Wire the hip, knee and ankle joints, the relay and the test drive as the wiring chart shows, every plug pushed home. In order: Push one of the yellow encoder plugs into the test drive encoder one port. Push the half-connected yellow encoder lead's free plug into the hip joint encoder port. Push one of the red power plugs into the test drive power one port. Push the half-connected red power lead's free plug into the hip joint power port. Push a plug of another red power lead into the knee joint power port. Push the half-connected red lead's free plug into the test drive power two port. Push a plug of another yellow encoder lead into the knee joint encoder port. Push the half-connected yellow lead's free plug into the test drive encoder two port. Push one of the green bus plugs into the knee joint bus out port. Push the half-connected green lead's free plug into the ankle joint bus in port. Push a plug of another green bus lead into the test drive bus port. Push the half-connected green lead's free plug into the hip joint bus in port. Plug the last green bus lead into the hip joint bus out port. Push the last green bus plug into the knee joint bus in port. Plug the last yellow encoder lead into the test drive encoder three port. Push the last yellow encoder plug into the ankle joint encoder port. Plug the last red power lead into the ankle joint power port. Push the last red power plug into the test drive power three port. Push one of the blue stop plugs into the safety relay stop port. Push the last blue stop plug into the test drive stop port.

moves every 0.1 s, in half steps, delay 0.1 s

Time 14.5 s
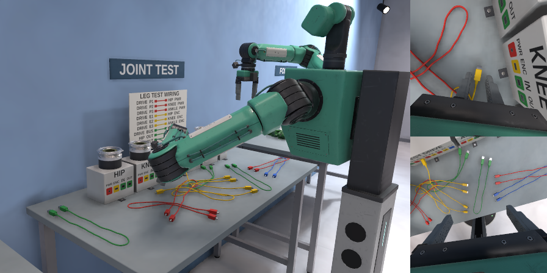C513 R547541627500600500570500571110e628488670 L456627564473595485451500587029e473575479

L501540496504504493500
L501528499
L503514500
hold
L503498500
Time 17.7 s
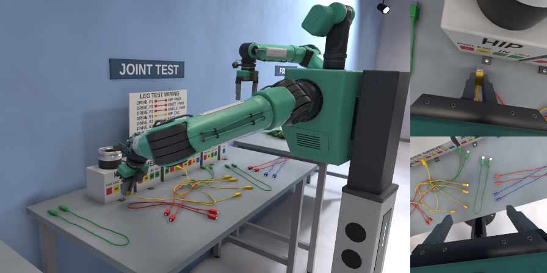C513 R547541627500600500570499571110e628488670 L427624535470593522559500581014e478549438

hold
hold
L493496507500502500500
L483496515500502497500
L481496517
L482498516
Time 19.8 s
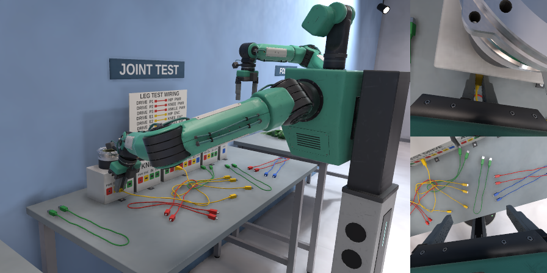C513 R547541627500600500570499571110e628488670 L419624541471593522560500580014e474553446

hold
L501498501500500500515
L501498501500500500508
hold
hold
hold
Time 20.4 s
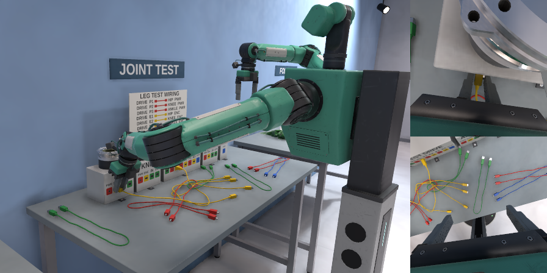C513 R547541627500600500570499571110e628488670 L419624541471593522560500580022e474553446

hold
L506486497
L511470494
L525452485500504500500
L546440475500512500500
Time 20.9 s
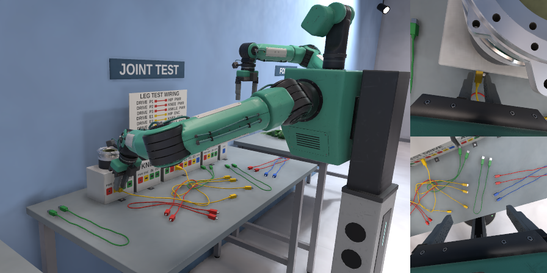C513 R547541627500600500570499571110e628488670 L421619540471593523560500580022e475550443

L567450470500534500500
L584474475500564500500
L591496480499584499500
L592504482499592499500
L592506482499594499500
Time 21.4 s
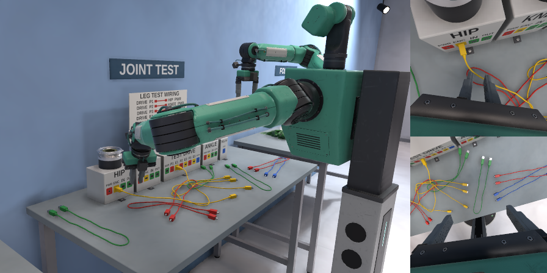C513 R547540627500600500570500571110e628488670 L439613534484593533590500543022e480540432

L593506481500594500500
L594506479501594499500
L596506478500594497500
L593504475499594499500
L591504474499592499500
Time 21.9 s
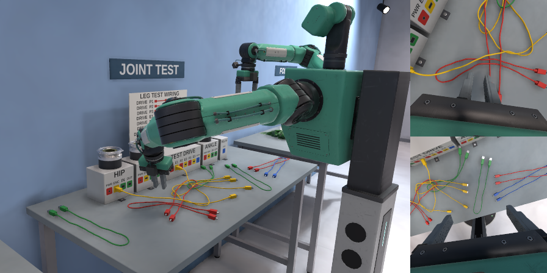C513 R547540627500600500570499571110e628488670 L463614528515593534592500460022e484534426

L590504475500592500500
L591506474500594500500
L588506471499592499500
L586504471499592499500
L586504471499592499500
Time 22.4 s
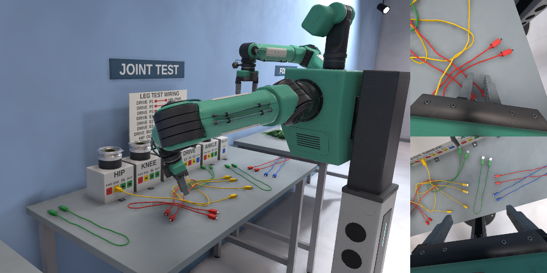C513 R547541627500600500570499571110e628488670 L486616521535593512532500405022e484536427

L584504470499592499500e484528529
L577508471499588499500
L570512476499580499500
L555522480499560499500
L531530488500534500500
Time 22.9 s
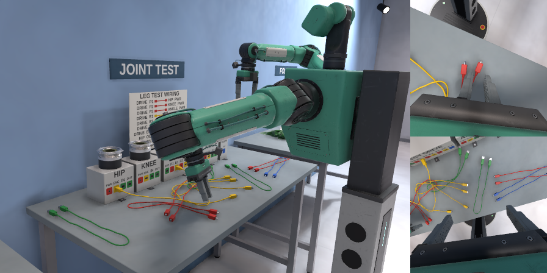C513 R547541627500600500570499571110e628488670 L507620514533593482452500412022e480545434

L513526495500514500500
L507512498
hold
hold
hold
L501510499500504500507
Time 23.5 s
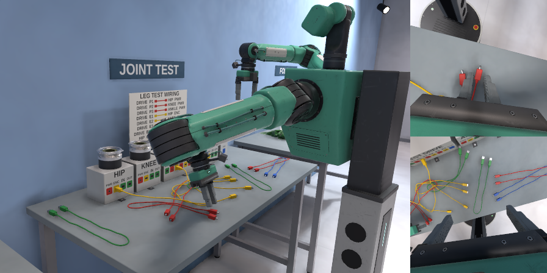C513 R547541627500600500570499571110e628488670 L508623513532593480446500416022e480547435

L504524496500508500500
L504536496500510500500
L506542497499508501500
L504538498
L503528500
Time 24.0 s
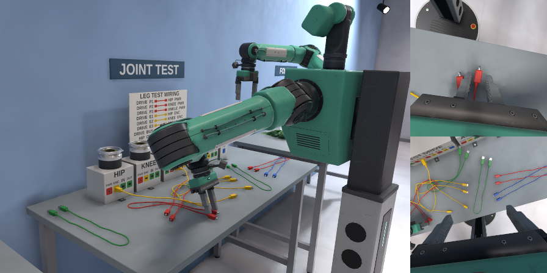C513 R547541627500600500570499571110e628488670 L509631512530593477441499419029e479552437

L503514500
hold
hold
hold
L500498500501500501471
hold
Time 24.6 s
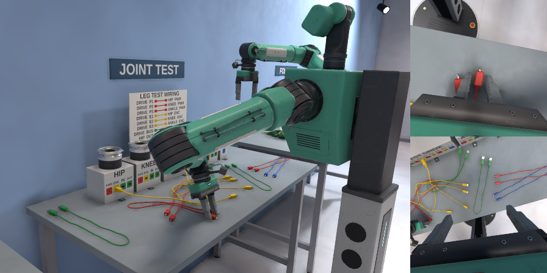C513 R547541627500600500570499571110e628488670 L509634512530593477441499419029e479553437

L503498500
hold
L503488500
L503472500
L502446504500496500500
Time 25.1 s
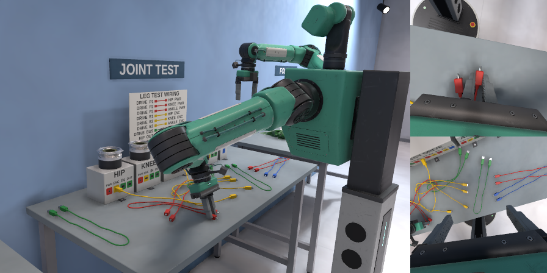C513 R547541627500600500570499571110e628488670 L509634512530593478441500419014e479552437

L500420514500486500500
L497420533500466500500
L491444558500438500500
L486470578501418499500
L482488585501410499500
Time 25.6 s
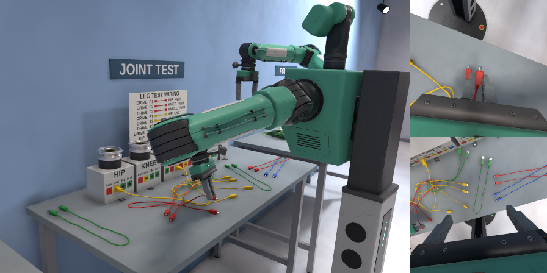C513 R547540627500600500570499571110e628488670 L507618519534593486463499407014e479547436

L481496587503410500500
L481500587501410501500
L479498585501410501500e491518524
L478498584501408501500
L475498584501410501500
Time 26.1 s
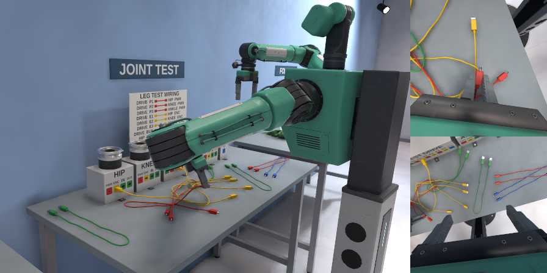C513 R547540627500600500570499571110e628488670 L502616542534593516543499410014e477552441

L475498584501410501500
L476498583501408501500
L475498581501408501500
L474498580500410503500
L472498578500408503500
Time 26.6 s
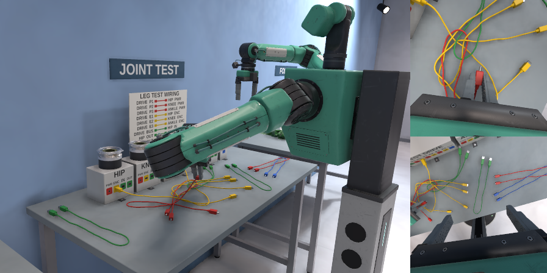C513 R547541627500600500570499571110e628488670 L494616566508593536598500478014e474565456

L473498577501408501500
L473498574501408501500
L471500574500410503500
L471502574500410503500e516552623
L466514570500424503500e517540610
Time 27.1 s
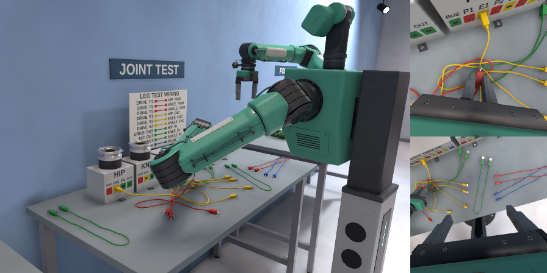C513 R547541627500600500570499571110e628488670 L485617586479593530582500557014e476581483

L459534560500450500500
L457540545500474500500
L462528528501490501500
L476514516
L489504506
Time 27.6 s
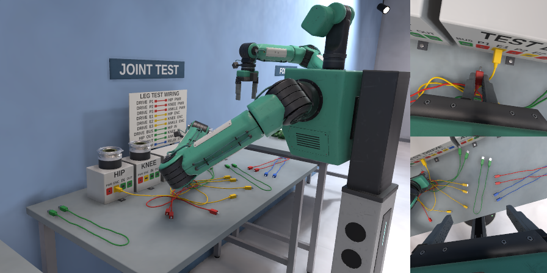C513 R547541627500600500570500571110e628488670 L475624599470593522559500581014e479585495

hold
hold
hold
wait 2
L500498497
hold
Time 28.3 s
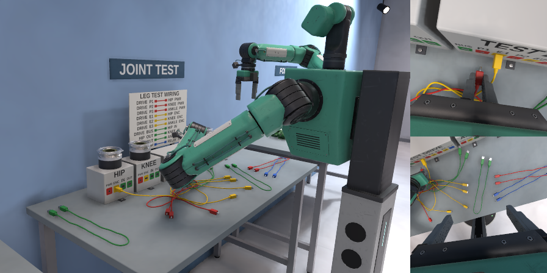C513 R547541627500600500570500571110e628488670 L474624599470593522559500580014e479585495

hold
hold
L493496504499498499500
L483492512500498497500
L481492515500498497500
L482496513
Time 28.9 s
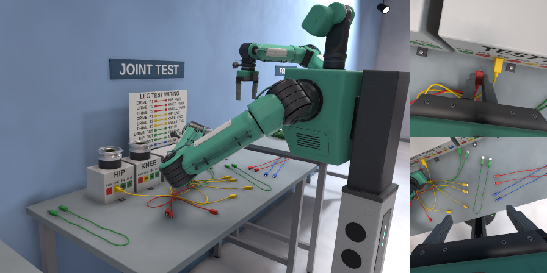C513 R547541627500600500570500571110e628488670 L472624601471593522559500581014e478585497

L483498512
L488498510
L490498507
L492498506
L490498507
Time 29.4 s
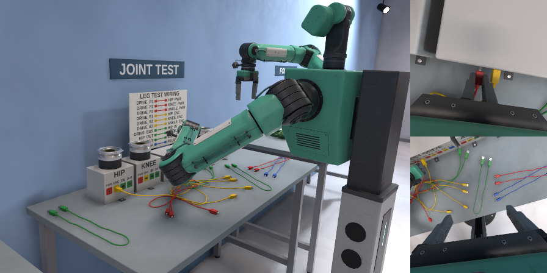C513 R547540627500600500570500571110e628488670 L468624604471593521558499581014e478584499

L487500507
L486500509
L486500509
hold
hold
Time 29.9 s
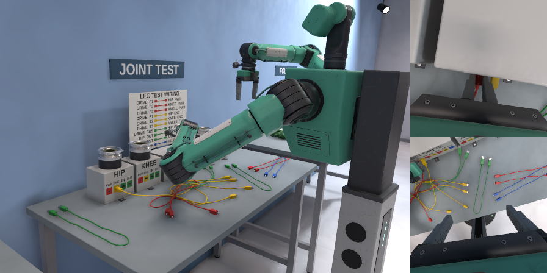C513 R547540627500600500570500571110e628488670 L467624605472594521559499581014e478584501

L493500504
L496500502
L497500500
L500500500
hold
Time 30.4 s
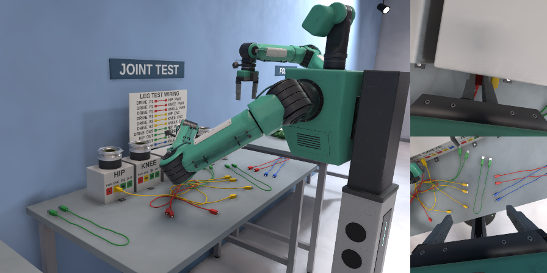C513 R547541628500600500570500571110e628488670 L467624605472594521559499581014e478584501

hold
L501498499
hold
hold
hold
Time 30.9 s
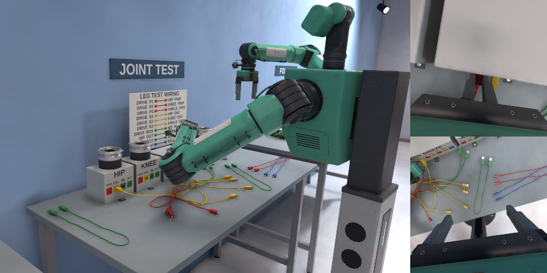C513 R547541628500600500570500571110e628488670 L467624605472593521558499581014e478584500

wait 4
L501498499500500500514
L501498499500500500508
hold
hold
L503494497
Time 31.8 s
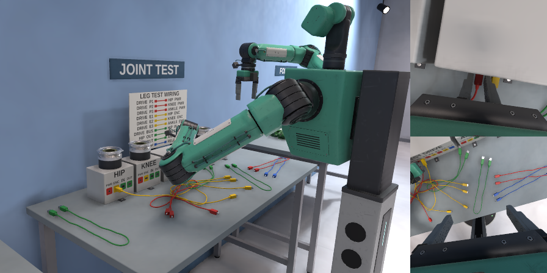C513 R547541627500600500570500571110e628488670 L467624605472593521558499581022e478584500

L507478496
L512462490500502500500
L531446474500510500500
L546444455500524500500
L550464439500552500500
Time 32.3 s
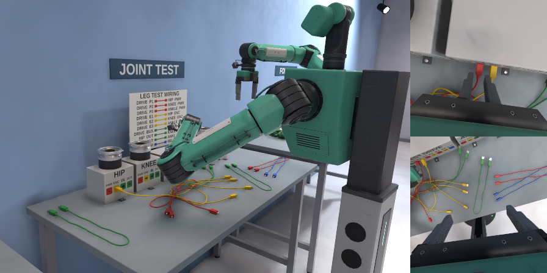C513 R547541628500600500570500571110e628488670 L473614600473593524565499576022e476581496

L546490428500576500500
L545502424500590500500
L543504423500594500500
L543506423499594499500e492450404
L545506421499592499500e495448415
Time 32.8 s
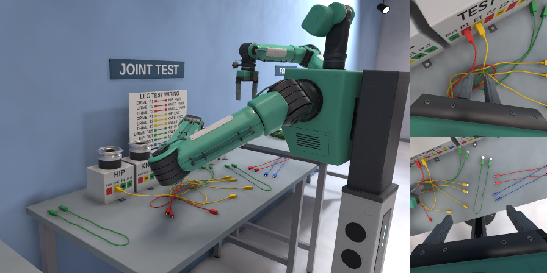C513 R547540627500600500570500571110e628488670 L483613582494593536598500518022e474575474

L545506421500594500500
L546506420500594500500
L543506417499592499500
L543506417499592499500
L542504416500594497500
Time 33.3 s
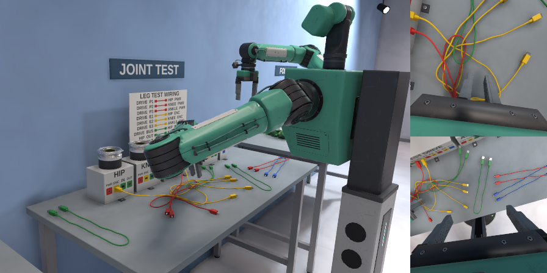C513 R547540627500600500570500571110e628488670 L494615561522593528579500438022e474562454

L542504416499594499500
L540506414499594499500
L538506414499592499500
L536504413499592499500
L535506414499590499500
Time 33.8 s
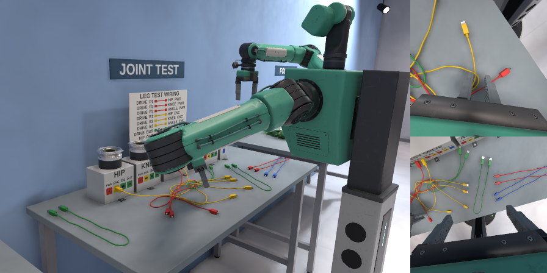C513 R547541627500600500570500571110e628488670 L504616539537593502506500400022e475556446

L532512420499584499500
L525518433497572500500
L516526457497546500500
L509528481499522499500
L503518494500508500500
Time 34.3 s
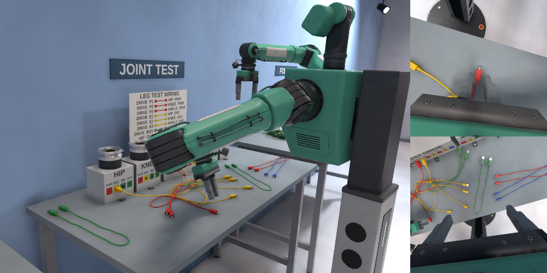C513 R547540627500600500570500571110e628488670 L510622523532593480447500415022e477556443

L503506497
hold
L503498500
hold
hold
L501498501
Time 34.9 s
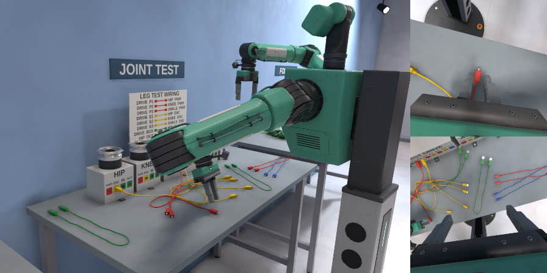C513 R547541627500600500570499571110e628488670 L510623522531593480446500416022e477556443

L503498503
hold
hold
L501500499500500500507
L501510499500502500500
L503524497500506500500
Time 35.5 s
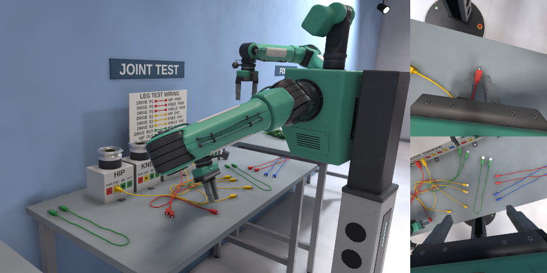C513 R547541627500600500570500571110e628488670 L510623523531593480446500416026e477556443

L503536497500508500500
L503544497500508500500
L503538497
L501528499
L503514500
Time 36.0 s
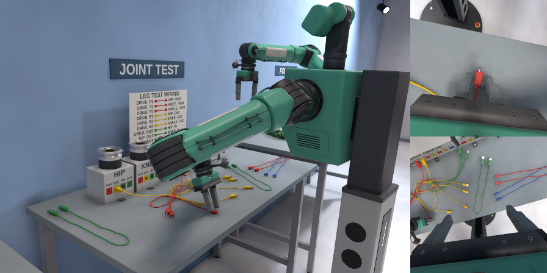C513 R547541627500600500570500571110e628488670 L511632522531593478442500419029e478560445

L503504500
hold
hold
L503498500500500500471
hold
hold
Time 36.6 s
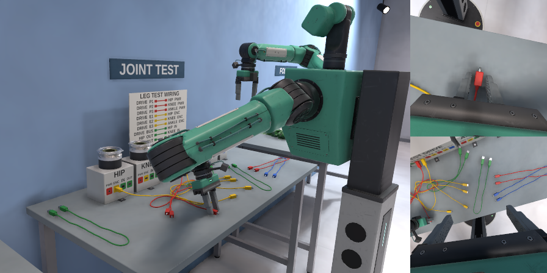C513 R547541627500600500570500571110e628488670 L511634522531593478442500419027e478561445

hold
L500488500
L501472501
L499446501500496500500
L493420499500486500500e493458487
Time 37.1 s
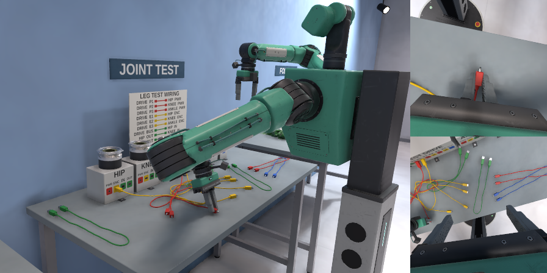C513 R547541627500600500570499571110e628488670 L510632522531593478442500419014e477560445

L475420501500466500500
L453444502500438500500
L436470503500418500500
L429488504501412501500
L425496506501410501500
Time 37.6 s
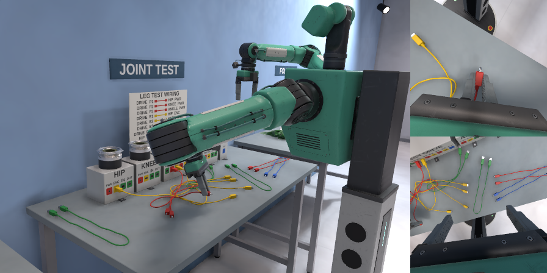C513 R547541627500600500570500571110e628488670 L501617523537593492479500402014e479547436

L425498506501408501500
L424498505501410501500
L424498505501410501500
L421498505501410501500
L419496503500410503500
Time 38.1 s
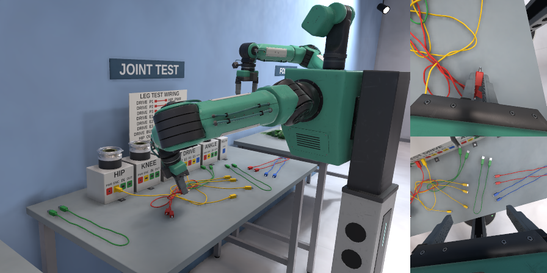C513 R547540627500600500570500571110e628488670 L481617524531593522558500419014e484535426

L419496500499410501500
L419498500500410500500
L419498500501410501500
L416498498500408503500
L418496496500408503500
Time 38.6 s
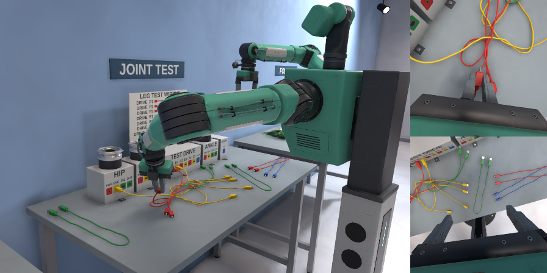C513 R547541627500600500570499571110e628488670 L459617525505593537599499487014e486531423

L419496495501408501500
L419498495501410501500
L418502496500410500500
L419516503500424500500e474548539
L428534517500450503500e470554549
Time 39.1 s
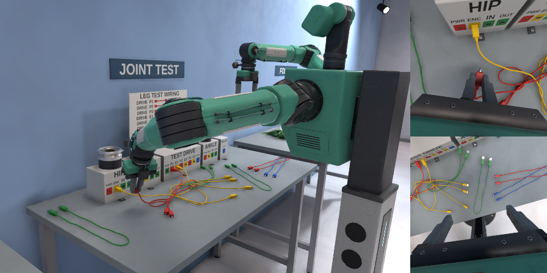C513 R547540627500600500570499571110e628488670 L434617524475593527572499570014e483538428

L443538525500474503500e474552547
L462528522
L479512516
L493502510
L500498503
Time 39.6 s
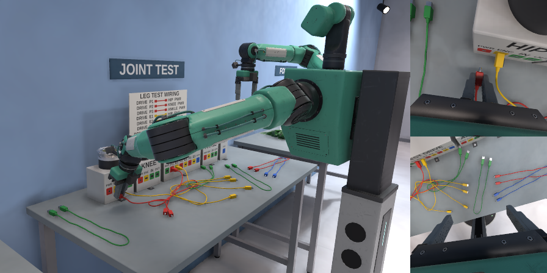C513 R547541627500600500570499571110e628488670 L422625529470593522559500581014e479547436

hold
hold
L493496507500500497500
L485492513
L481492517
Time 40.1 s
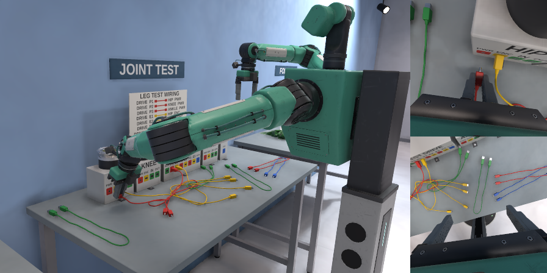C513 R547540627500600500570499571110e628488670 L421625529470593522559500581014e478547437

L482496516
L485498513
L488498510
L490496507
L493496507
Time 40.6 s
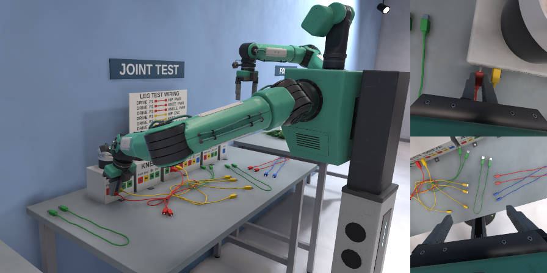C513 R547541627500600500570499571110e628488670 L416624533471593522559499581014e476550441

L490500507
L489500509
L489500509
L488500510
L490500507
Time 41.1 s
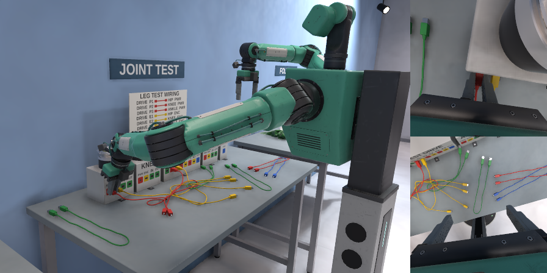C513 R547540627500600500570500571110e628488670 L414624534472593522559499581014e475552443

hold
L494500503
L496500502
L500500500
hold
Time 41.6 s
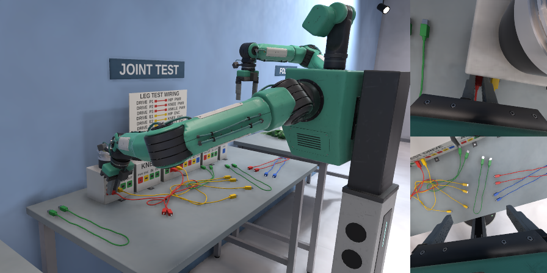C513 R547540627500600500570500571110e628488670 L414624535472593522559499581014e475552444

L501500499
hold
hold
L503498500
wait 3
L503496500
hold
hold
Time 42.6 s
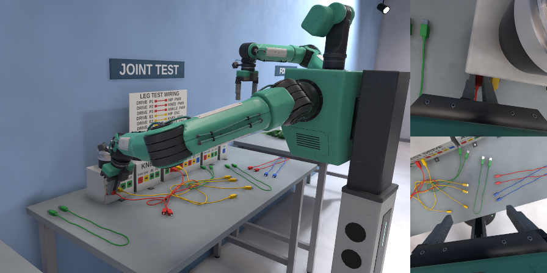C513 R547541627500600500570499571110e628488670 L414624535471593522559499581014e475551443

hold
L503496500500500500514
L503496500500500500508
hold
hold
L504494498
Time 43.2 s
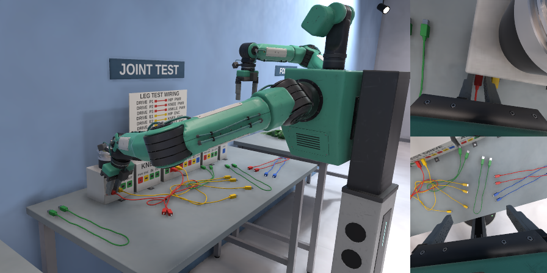C513 R547540627500600500570499571110e628488670 L414624534471593522559499581022e476551443

L507480496
L515462490500498500500
L533446479500488500500
L555444472500474500500
L566464472500444500500
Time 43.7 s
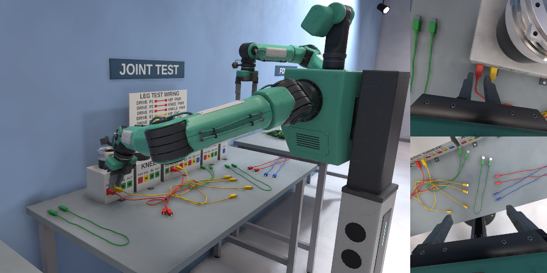C513 R547541627501600500570499571110e628488670 L419616531470593520554499584022e477548439

L567490476500418500500
L567506481500404500500
L568508484499402501500
L569508483499402501500
L572508483499404501500e488536536
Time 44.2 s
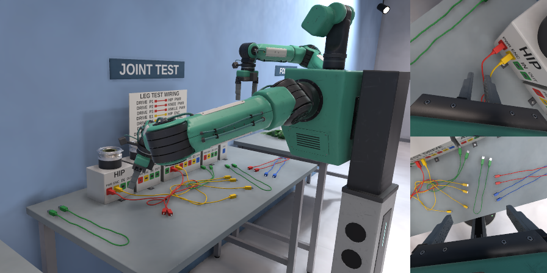C513 R547541627501600500570499571110e628488670 L438614525465593490472500596022e477550440

L573508484499402501500
L575508486499402501500
L576508487500402500500
L576510487500404500500
L572514488499410499500e502530518
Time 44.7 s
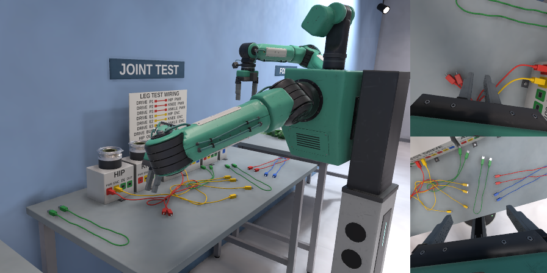C513 R547541627500600500570499571110e628488670 L456617521485593466408499540022e476559447

L561520492499424499500e506532514
L540526496500450500500e519552509
L521530498500476500500e527564506
L508520497e519544507
hold
